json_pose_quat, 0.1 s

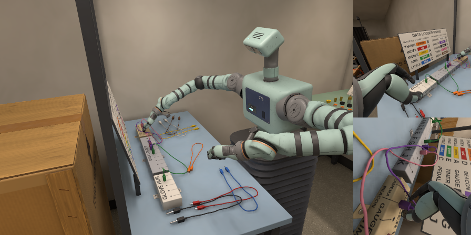R 586 -447 893, 57 -40 -72, 54 84 -4, 17, tips 13 19 104, 13 59 105, 6 37 62. L 439 242 1057, 1 -63 -77, -95 25 -21, 14, tips 13 -20 104, 13 -58 105, 5 -36 62. Base. Camera 768 889 1535, -26 -88 -40, -95 30 -5
{"right": {"position": [0.586, -0.447, 0.893], "rotation": [0.351, 0.251, 0.894, -0.124], "gripper": 0.017, "thumb": [0.013, 0.019, 0.104], "index": [0.013, 0.059, 0.105], "middle": [0.006, 0.037, 0.062]}, "left": {"position": [0.439, 0.242, 1.057], "rotation": [0.194, 0.547, -0.766, 0.276], "gripper": 0.014, "thumb": [0.013, -0.020, 0.104], "index": [0.013, -0.058, 0.105], "middle": [0.005, -0.036, 0.062]}, "base": [0.000, 0.000, 0.000]}

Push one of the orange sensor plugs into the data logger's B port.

{"right": {"position": [0.575, -0.439, 0.912], "index": [0.013, 0.059, 0.106]}, "left": {"position": [0.439, 0.242, 1.058], "rotation": [0.193, 0.547, -0.766, 0.277]}}
